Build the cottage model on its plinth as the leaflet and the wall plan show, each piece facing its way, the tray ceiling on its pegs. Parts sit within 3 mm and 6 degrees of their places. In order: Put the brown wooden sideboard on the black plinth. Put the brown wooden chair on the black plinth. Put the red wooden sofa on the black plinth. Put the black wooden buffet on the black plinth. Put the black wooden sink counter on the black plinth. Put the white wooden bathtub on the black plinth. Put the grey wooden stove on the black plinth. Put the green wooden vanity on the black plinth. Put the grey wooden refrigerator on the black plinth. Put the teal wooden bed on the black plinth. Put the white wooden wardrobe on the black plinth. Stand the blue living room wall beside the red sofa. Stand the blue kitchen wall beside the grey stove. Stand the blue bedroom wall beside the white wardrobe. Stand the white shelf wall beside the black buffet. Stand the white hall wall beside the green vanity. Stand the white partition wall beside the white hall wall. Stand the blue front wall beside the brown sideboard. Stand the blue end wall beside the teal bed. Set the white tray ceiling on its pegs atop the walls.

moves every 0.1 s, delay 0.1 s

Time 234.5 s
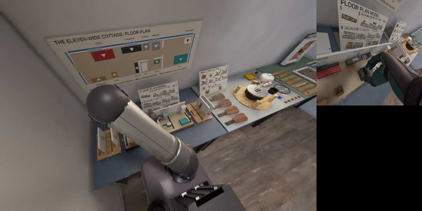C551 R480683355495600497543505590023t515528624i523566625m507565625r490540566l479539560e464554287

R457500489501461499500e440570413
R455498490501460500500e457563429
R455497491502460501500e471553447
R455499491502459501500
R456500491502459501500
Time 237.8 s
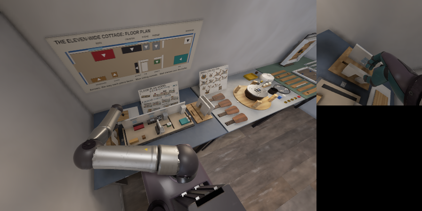C551 R405693340500600500407500465023t515528624i523566625m507565625r490540566l479539560e438602275

R501525499
R501524499
R502520499
hold
hold
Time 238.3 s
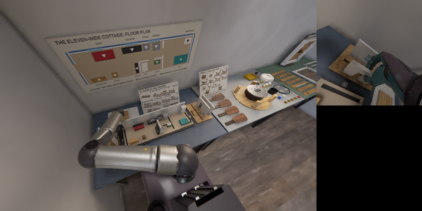C551 R406702340500600500407500465023t515528624i523566625m507565625r490540566l479539560e437608276

R501502499
hold
hold
hold
Rt500507500i498494500m497493500
Rt500512500m497492500
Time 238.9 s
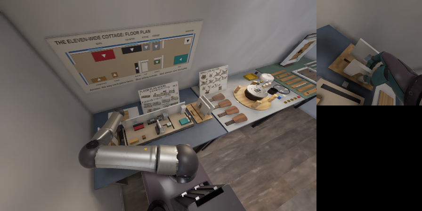C551 R405703340500600500407500465023t515528624i523566625m506565625r490540566l479539560e437609277

Ri499494500m498491499
Ri499493500m500492498
Rt501507499i499493500m501490497
Rt501511497i499493499
Rt501516495i499491498m501491497
